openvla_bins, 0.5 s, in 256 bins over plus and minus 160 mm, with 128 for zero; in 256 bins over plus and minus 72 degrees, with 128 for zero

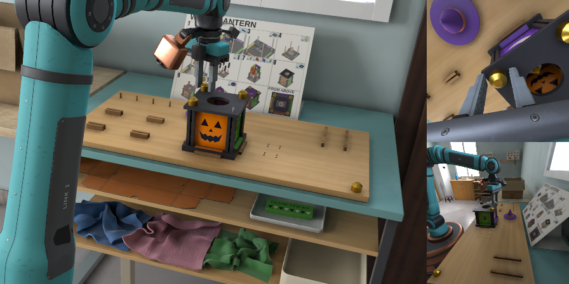R -22 -152 1322, -6 90 44, 77 32 -55, 34. Camera 607, 7 -90 -44

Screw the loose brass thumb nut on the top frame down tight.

128 128 128 127 139 133 0
